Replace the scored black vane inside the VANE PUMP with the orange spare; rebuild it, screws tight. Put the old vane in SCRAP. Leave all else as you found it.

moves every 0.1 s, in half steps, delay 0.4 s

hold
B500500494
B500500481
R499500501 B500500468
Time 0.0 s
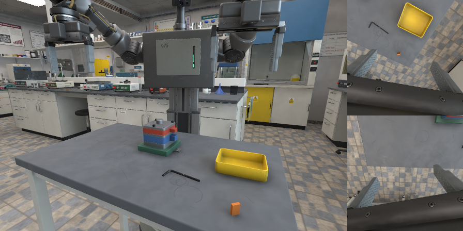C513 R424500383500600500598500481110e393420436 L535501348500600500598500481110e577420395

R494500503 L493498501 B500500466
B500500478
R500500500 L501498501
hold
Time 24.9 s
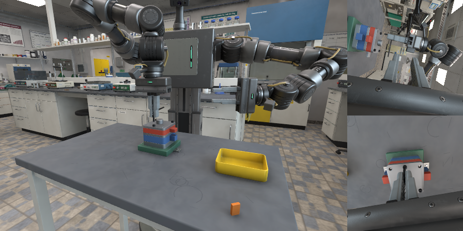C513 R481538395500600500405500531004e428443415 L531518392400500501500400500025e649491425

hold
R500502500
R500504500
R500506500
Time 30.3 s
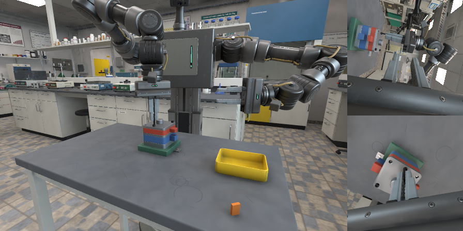C513 R481540395500600500407500463004e430442415 L533518391400500502500400500025e650490426

R500508500500482500500
R499506499500466500500
R499506499501458499500
R499506499501460499500
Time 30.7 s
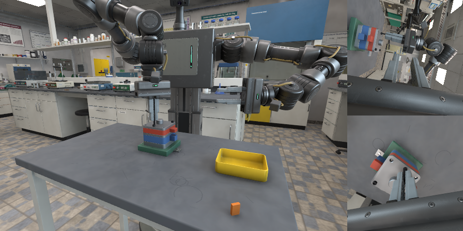C513 R481540395500600500410500457004e430440416 L533518391400500502500400500025e650490426

R499508499500460500500
R499510499500462500500
R500510500501474501500
hold
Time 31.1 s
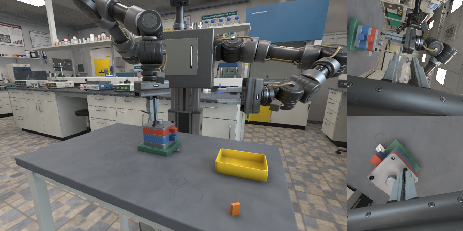C513 R480540395500600500422500438004e430439416 L533518391400500502500400500025e650490426

hold
hold
R501502501500504500500
R501494501500514500500
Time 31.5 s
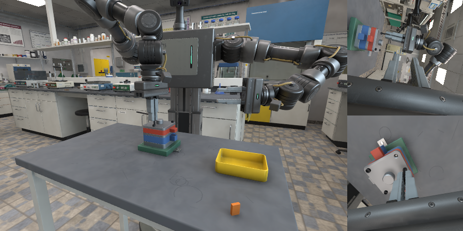C513 R480540395500600500437500422004e431438416 L533518391400500502500400500025e650490426

R503492500500538500500
R503494503500564500500
R501500504500584500500
R504500504500596500500e493516496
R503502503500600500500
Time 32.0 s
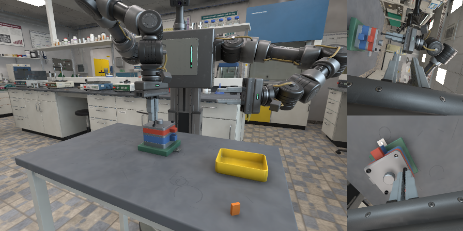C513 R480540395500600500435500424004e431438416 L533518391400500502500400500025e650490426

R503502503500594500500
R503500503500572500500
R503500503500546500500
R501500501500524500500
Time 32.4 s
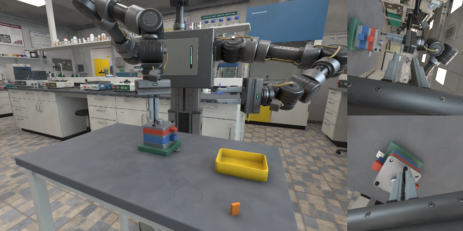C513 R481539395500600500407500463004e430441415 L533518391400500502500400500025e650490426

hold
hold
hold
R497502500
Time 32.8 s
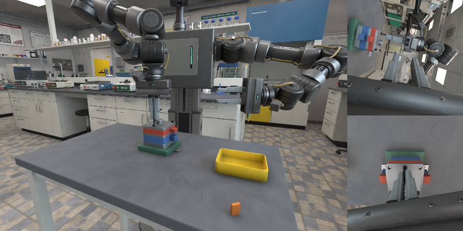C513 R482539396500600500403500524004e429444415 L533518391400500502500400500025e650490426

R497504500
R499506499
R500508500500498500500
R499506501500484500500
R500504503500468500500e504492501
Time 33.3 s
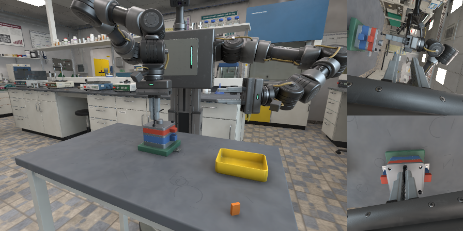C513 R482539396500600500404500527004e429445414 L533518391400500502500400500025e650490426

R499504501501460499500
R499504501501458499500
R499504501501458499500
R499504501500458500500
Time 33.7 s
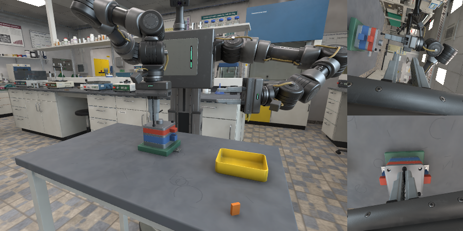C513 R481540396500600500403500523004e428445414 L533518391400500502500400500025e650490426

R499504501500458500500
R499504501500458500500
R499506501500458500500
R499508501500460500500e507492502
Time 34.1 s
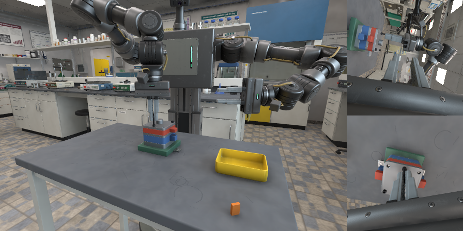C513 R481540396500600500400500495004e429443415 L533518391400500502500400500025e650490426

R500508500503474500500
hold
hold
hold
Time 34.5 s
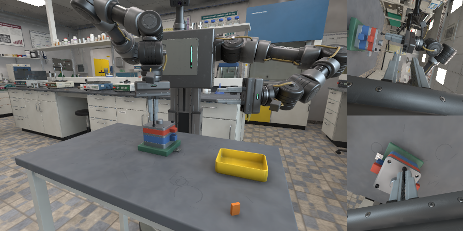C513 R480540396500600499406500467004e429442415 L533518391400500502500400500025e650490426

R500506500500482500500
R500504500500466500500
R499504499500460500500
R499504499500460500500
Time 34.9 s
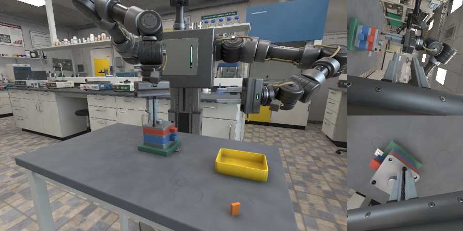C513 R480540395500600500410500456004e430440416 L533518391400500502500400500025e650490426

R499506499500458500500
R499508499500460500500
R500508500500474500500
R500508500
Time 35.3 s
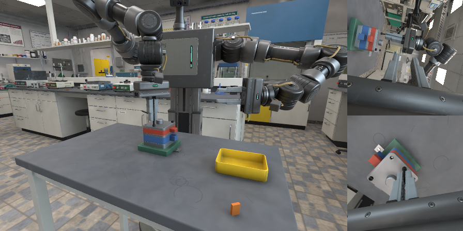C513 R480540395500600500419500441004e430440416 L533518391400500502500400500025e650490426

hold
hold
R500506500503484500500
R499504499503468500500
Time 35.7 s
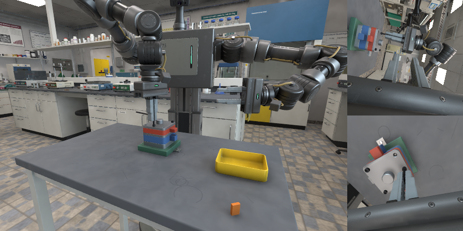C513 R480540395500600499436500424004e430438416 L533518391400500502500400500025e650490426

R499504499500458500500
R499504499500458500500
R499506499500458500500
R499508499500462500500
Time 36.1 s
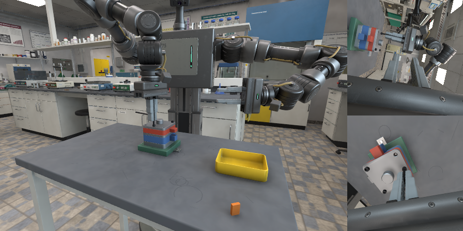C513 R480540395500600500440500420004e430438416 L533518391400500502500400500025e650490426

R499508499500474500500
hold
R500508500
hold
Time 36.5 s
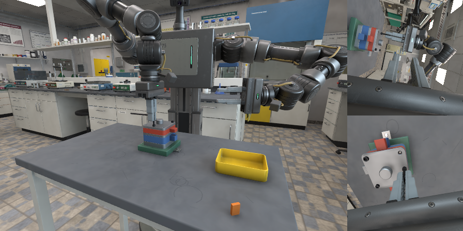C513 R479540395500600500465500406004e431437417 L533518391400500502500400500025e650490426

R500508500500498500500
R500506500500484500500e510494502
R500504497500468500500
R500504497501460501500
R500504497501460501500
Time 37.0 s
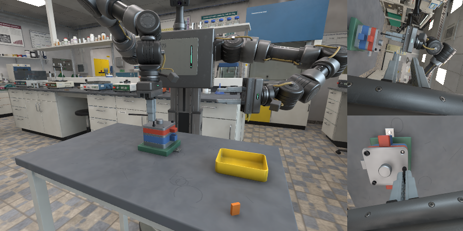C513 R479540394500600500476500403004e431436417 L533518391400500502500400500025e650490426

R500506497500460500500
R500508497499462499500
R500504497500474500500
hold
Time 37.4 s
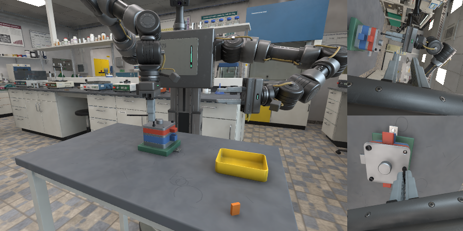C513 R479540394500600500494500400004e433435418 L533518391400500502500400500025e650490426

hold
hold
R500502500499512499500
R499500501499522499500
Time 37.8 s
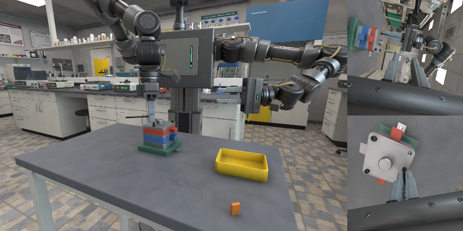C513 R479541394500600500518500402004e434434418 L533518391400500502500400500025e650490426

R499488501500518500500
R500474500500510500500
R500470500499520501500
R503480503500540500500
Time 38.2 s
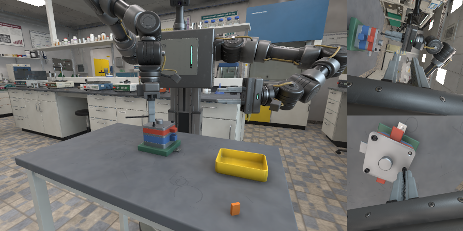C513 R479541394500600500517500401004e434434418 L533518391400500502500400500025e650490426

R503490503500570500500
R503498503500598500500
R503500503500612500500e492518494
R504500504500618500500
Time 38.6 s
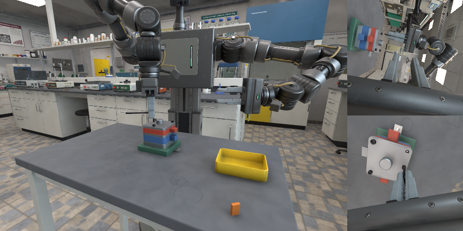C513 R479537394500600500504500400004e433432419 L533518391400500502500400500025e650490426

R506500506500618500500
R506500506500618500500
R504500504500620500500e496518493
R503500503500612500500
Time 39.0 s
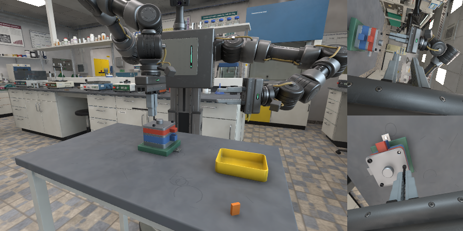C513 R480535394500600500444500417004e431435418 L533518391400500502500400500025e650490426

R503502503500588500500
R503506503500562500500
R501514501500524500500
R501522501500496500500
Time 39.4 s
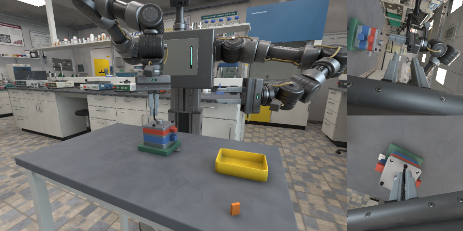C513 R481535395500600500403500477004e429439416 L533518391400500502500400500025e650490426

R500518500500488500500
R500506500
hold
hold
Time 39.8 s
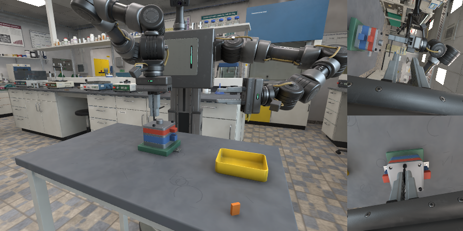C513 R482537396500600500405500532004e428443415 L533518391400500502500400500025e650490426

R499502501
R499504501
R499506501
R499508501501498499500
R499506501501484499500
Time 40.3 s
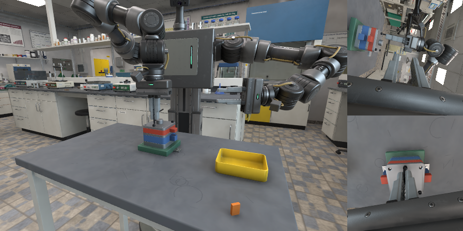C513 R482539396500600500404500527004e429444415 L533518391400500502500400500025e650490426

R499506501500470500500
R496506501501460501500
R496506501501458501500
R496506501501458501500
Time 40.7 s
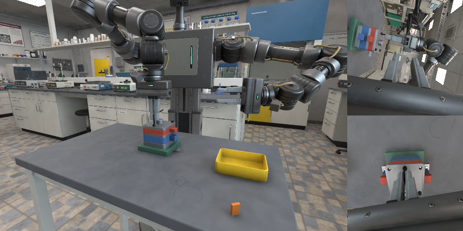C513 R482540396500600500404500527004e428445414 L533518391400500502500400500025e650490426

R496506501500458500500
R496506501500458500500
R494506500500458500500e506490503
R494508500501460501500
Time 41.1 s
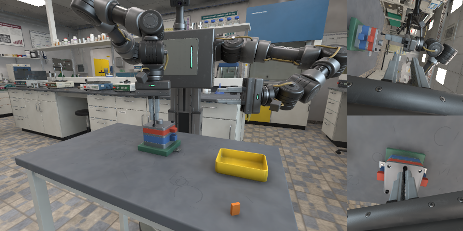C513 R481540396500600500400500502004e429444415 L533518391400500502500400500025e650490426

R494510500501462501500
R496510499501474501500
hold
R497510500
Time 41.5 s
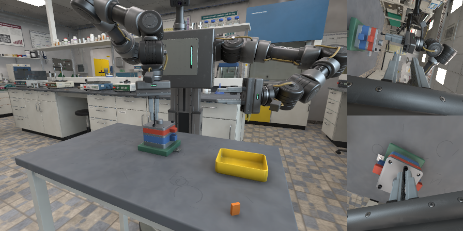C513 R481540396501600499404501473004e429442415 L533518391400500502500400500025e650490426

hold
R497508500
R497502500500506500500
R497494500500514500500
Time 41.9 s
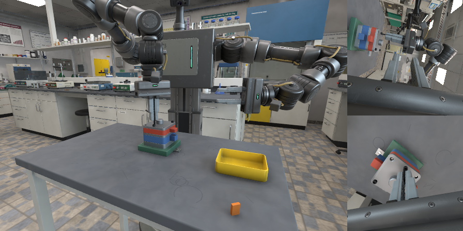C513 R481540396500600500410500456004e430440416 L533518391400500502500400500025e650490426

R500492500500534500500
R503494500500556500500
R507500502500576500500
R506502500500582500500
R503502500500568500500
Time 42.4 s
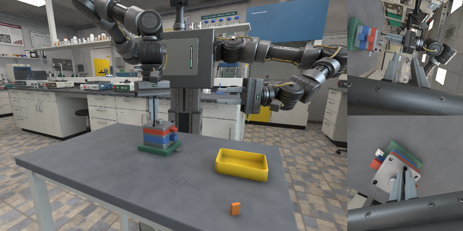C513 R480539396500600500408500460004e429440416 L533518391400500502500400500025e650490426

R501500501501544499500
R501500501500522500500
hold
hold
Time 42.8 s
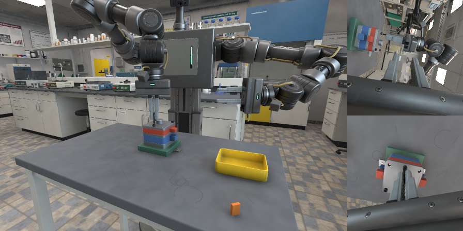C513 R481539396500600500400500507004e429443415 L533518391400500502500400500025e650490426

hold
R499502499
R499504499e501494501
R500506500
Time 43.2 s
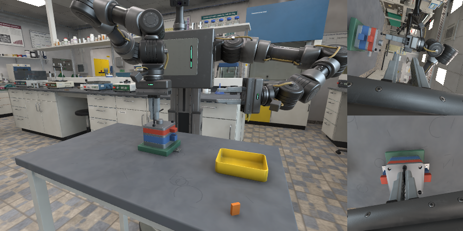C513 R482539396500600500404500528004e428445414 L533518391400500502500400500025e650490426

R499506501500496500500
R499506501500484500500
R497506503503468500500
R496506501503460500500
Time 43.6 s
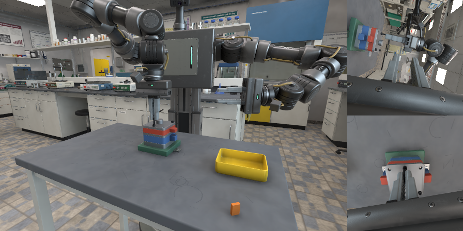C513 R482539396500600500404500528004e429445414 L533518391400500502500400500025e650490426

R496506501501458501500
R496506501500458500500
R496506501500458500500
R496506501501458501500
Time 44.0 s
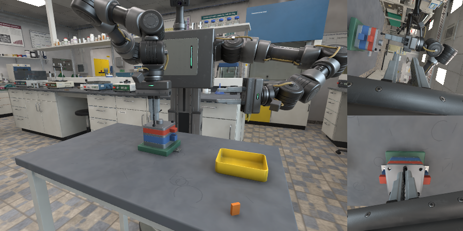C513 R481540396500600499402500521004e429444415 L533518391400500502500400500025e650490426

R496506501501460501500
R496508501501460501500
R496510501500460500500
R496510501503474500500
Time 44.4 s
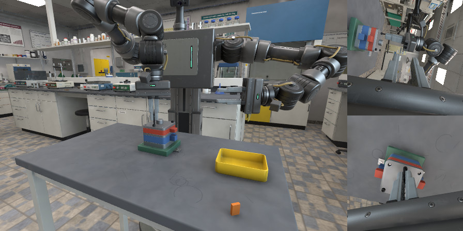C513 R481540396500600499401500487004e429442415 L533518391400500502500400500025e650490426

R496510501503490500500
hold
hold
R496508501501484501500
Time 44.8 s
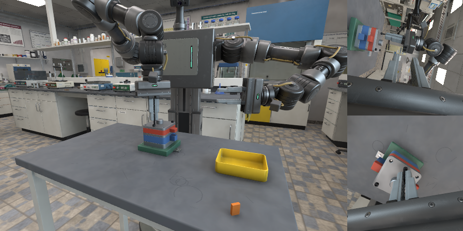C513 R481540395500600499408500460004e429441416 L533518391400500502500400500025e650490426

R496506501501468501500
R494506500501458501500e508490503
R494506500501458501500
R494508500501458501500
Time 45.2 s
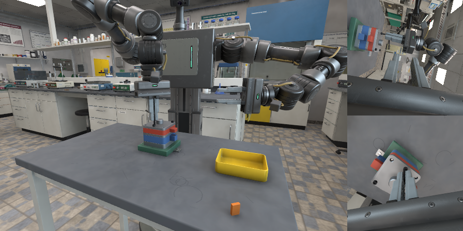C513 R481540395501600500410501456004e429441416 L533518391400500502500400500025e650490426

R494510500500462500500
R496510501500476500500
R496510501501490501500
hold
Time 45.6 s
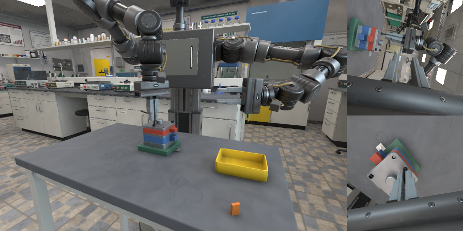C513 R480540395501600500424500435004e430439416 L533518391400500502500400500025e650490426

hold
R496502501501506501500
R499494501501514501500
R500492500500538500500
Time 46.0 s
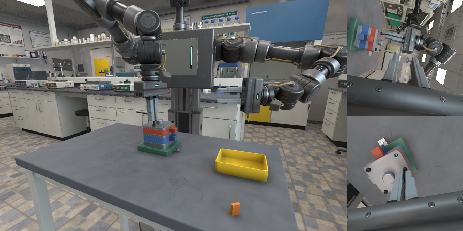C513 R480540395501600499437500423004e430438417 L533518391400500502500400500025e650490426

R504494501500562500500
R506500503500584500500
R504502501500598500500e500514494
R504502501500600500500
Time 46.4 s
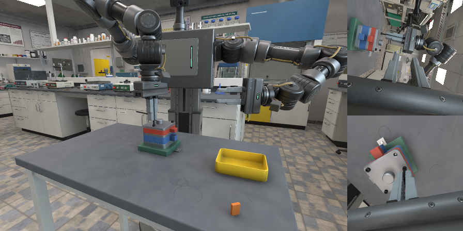C513 R480539395500600500433501425004e430438417 L533518391400500502500400500025e650490426

R504500501500596500500
R504500501501572501500
R503500500501548501500
R501500501500524500500
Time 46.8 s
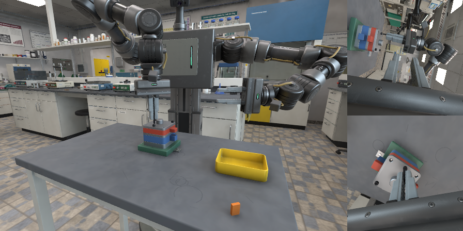C513 R481539395500600500404500471004e429441416 L533518391400500502500400500025e650490426

R500500500
hold
hold
R500502500
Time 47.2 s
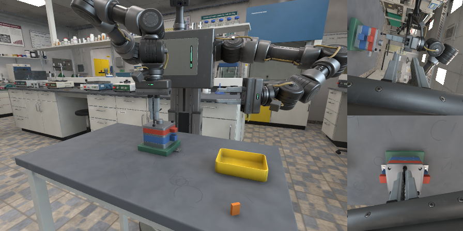C513 R482539396500600501403500524004e429444415 L533518391400500502500400500025e650490426

R500504500
R499506501
R499508501500496500500
R497506500500484500500
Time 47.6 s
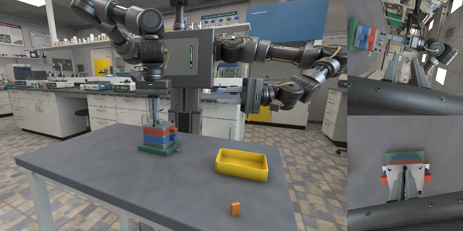C513 R482539396500600500404500528004e429444415 L533518391400500502500400500025e650490426

R497506500500468500500
R497506500500460500500
R497506500501458501500
R497506500501458501500
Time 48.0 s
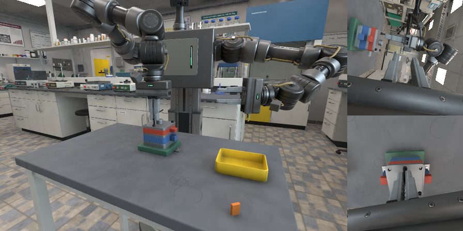C513 R482540396500600500403500526004e429444414 L533518391400500502500400500025e650490426

R496506501500460500500
R497506500500458500500
R497506500500458500500
R497508500501458501500
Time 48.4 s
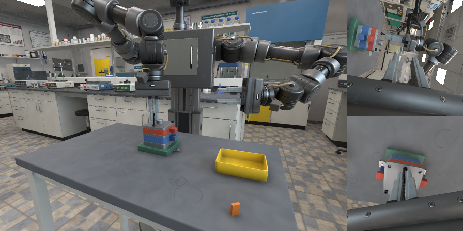C513 R481540395500600500400500499004e429443415 L533518391400500502500400500025e650490426

R496510501501460501500
R497510500501474501500
hold
hold
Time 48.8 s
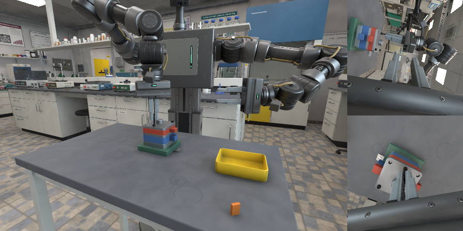C513 R481540395500600499405500470004e429442415 L533518391400500502500400500025e650490426

R496508501501484499500e501496501
R496506501501468499500
R496506501501460501500
R497506500501458501500
